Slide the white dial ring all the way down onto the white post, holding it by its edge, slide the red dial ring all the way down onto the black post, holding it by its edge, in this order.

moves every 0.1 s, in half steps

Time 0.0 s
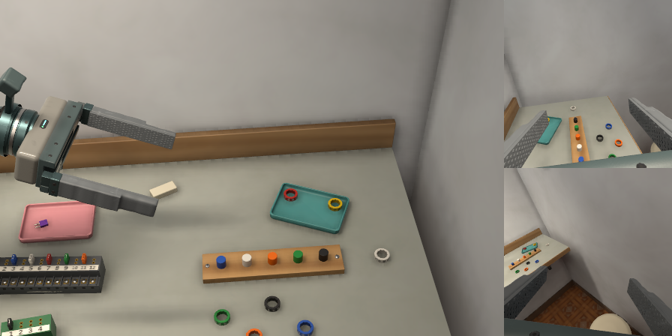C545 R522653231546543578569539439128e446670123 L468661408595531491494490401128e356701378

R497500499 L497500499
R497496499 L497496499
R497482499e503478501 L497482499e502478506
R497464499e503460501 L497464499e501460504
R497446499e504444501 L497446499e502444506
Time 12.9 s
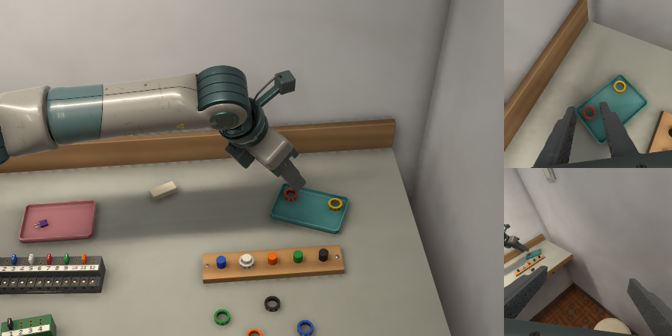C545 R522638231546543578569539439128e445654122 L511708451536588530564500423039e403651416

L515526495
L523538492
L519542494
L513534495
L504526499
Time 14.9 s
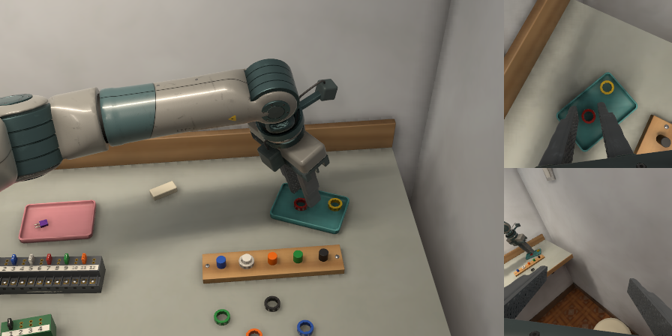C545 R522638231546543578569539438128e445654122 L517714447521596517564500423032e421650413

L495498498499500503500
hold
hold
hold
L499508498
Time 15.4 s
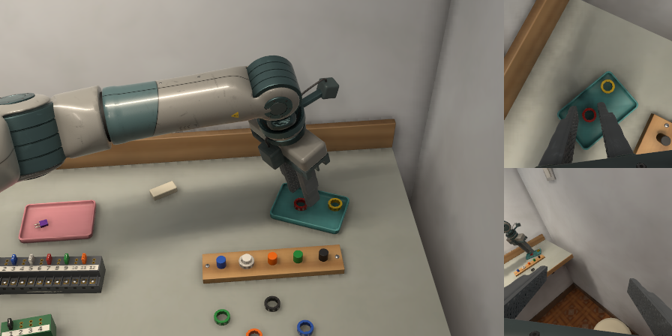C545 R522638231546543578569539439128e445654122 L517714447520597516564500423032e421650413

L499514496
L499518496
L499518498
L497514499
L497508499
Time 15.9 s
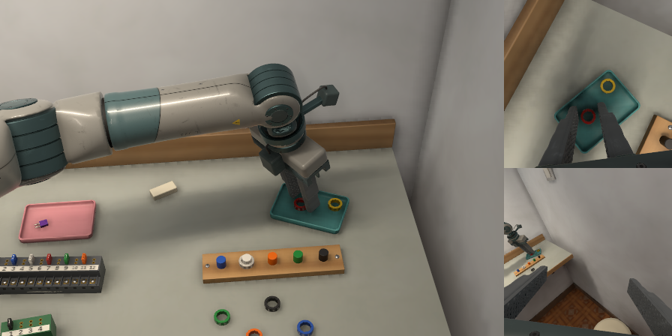C545 R522638231546543578569539439128e445654122 L517718447520597516564500423032e422652413

L497504499
hold
L497500499502500499468
hold
hold
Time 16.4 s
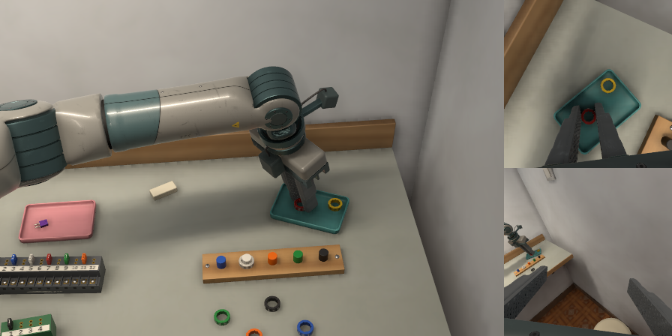C545 R522638231546543578569539439128e445654122 L517718447520597517564500423023e421652413

hold
L499496498
L499476496
L500454494
L500444487
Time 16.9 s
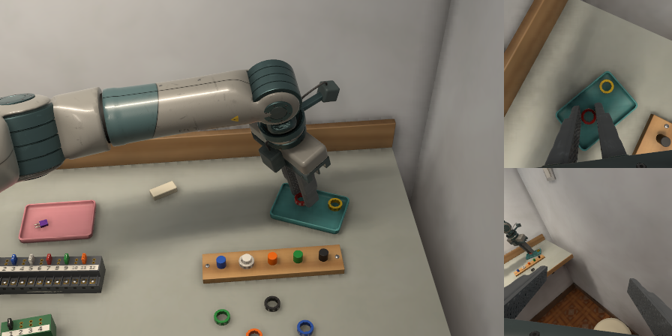C545 R522638231546543578569539439128e445654122 L517713446520596517564501423023e421650413

L502450480e504486505
L502468482
L501484489
hold
hold
hold
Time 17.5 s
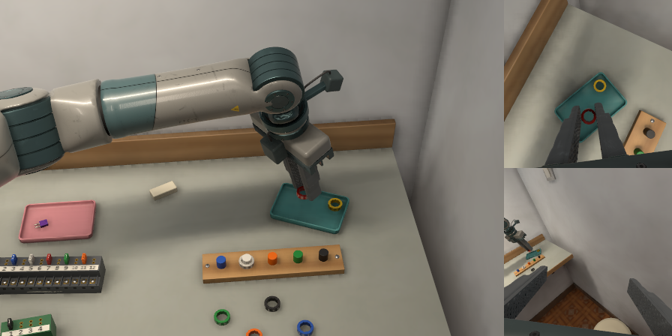C545 R522638231546543578569539439128e445654122 L518708444520597517564500423023e421648414

L503498472500502500500
L512496443
L520494411
L525494394500502500500
L522496393497504499500
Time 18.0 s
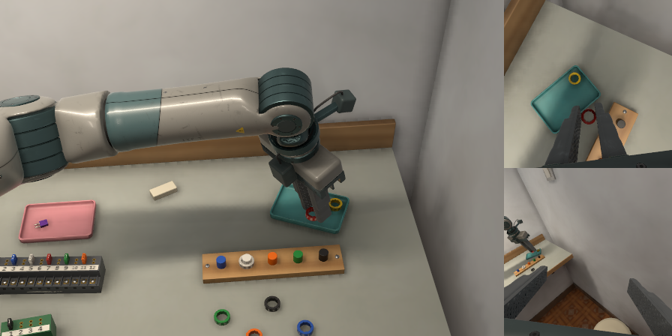C545 R522638231546543578569539438128e445654122 L521707432520596517563501422023e423651413

L520502404
L515510432e521528480
L508518457500502500500
L503518478
hold
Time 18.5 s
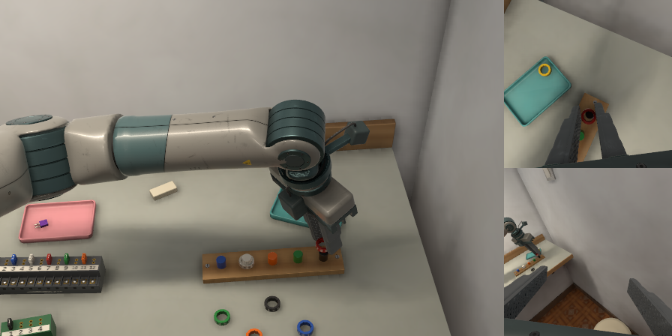C545 R522638231546543578569539439128e446654122 L524710417521597516561500421023e426656409

hold
hold
L497506499
L499512498
L499514498
L499512498
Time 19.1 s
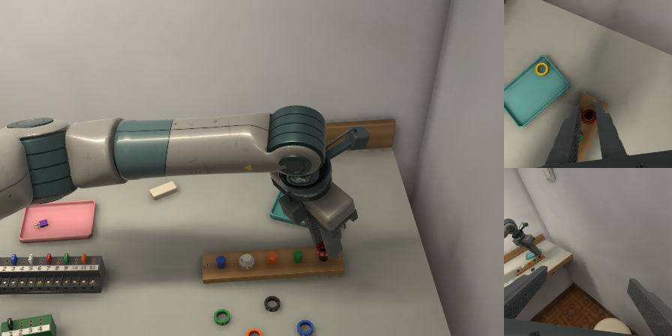C545 R522638231546543578569539439128e445654122 L525712417521597516561500421023e426657409

L497508499
L497508499
L497510499
L497514499
L497518499
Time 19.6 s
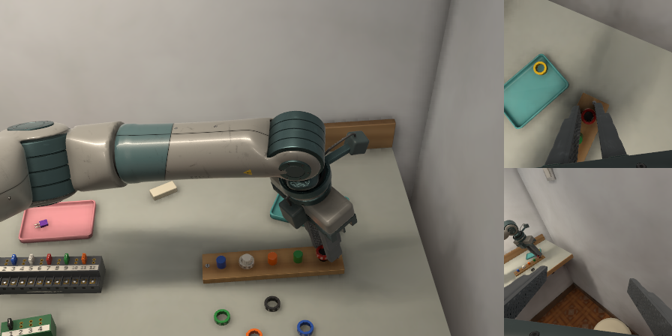C545 R522638231546543578569539439128e446654122 L525714417521597516561500421023e426657408

L497518499
L497514499
L497508499
L497504499
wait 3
L499502498500500500513
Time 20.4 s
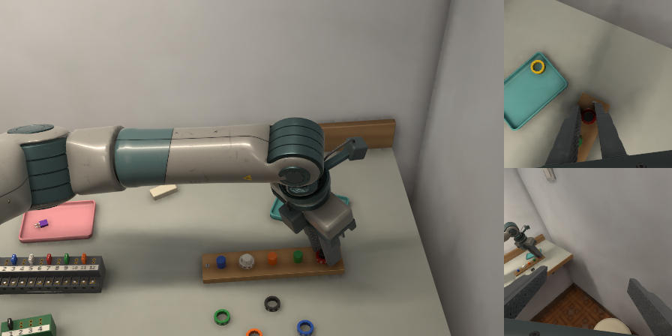C545 R522638231546543578569539439128e446654122 L525716417521596516561500421023e426658408

hold
hold
hold
L497496499
L496478499
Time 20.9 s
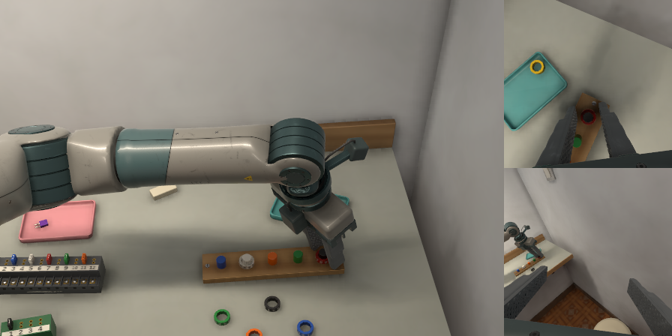C545 R522638231546543578569539439128e446654122 L525716417521597516561500421036e426659408

L495454498500500500519
L494428496
L491410492500500500527
L489408493e507466514
L489414493500500500509
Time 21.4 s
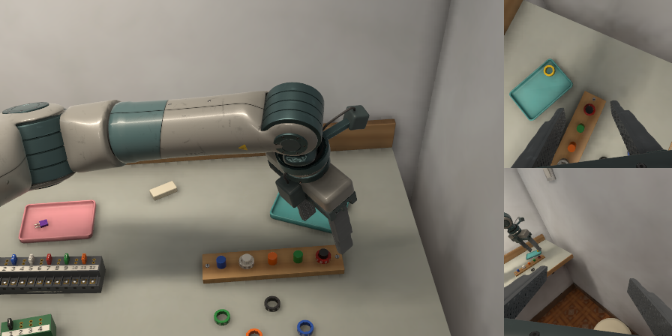C545 R522638231546543578569539439128e445654122 L524702417521596516561500421071e426652411

L491432492
L492448494
L494470496
hold
hold
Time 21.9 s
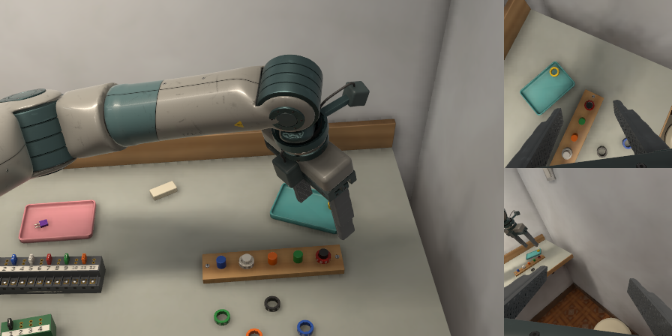C545 R522638231546543578569539439128e445654122 L522691416521597516561500421080e426648413

hold
hold
hold
hold
hold
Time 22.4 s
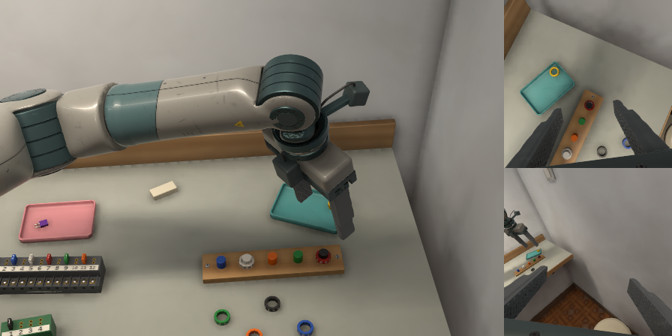C545 R522638231546543578569539439128e445654122 L523691416521597516561500421080e426648413

hold
hold
hold
hold
hold
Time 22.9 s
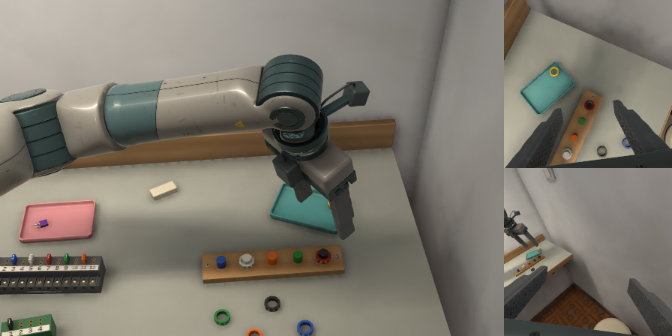C545 R522638231546543578569539439128e445654122 L523691416521597516561500421080e426648413

done
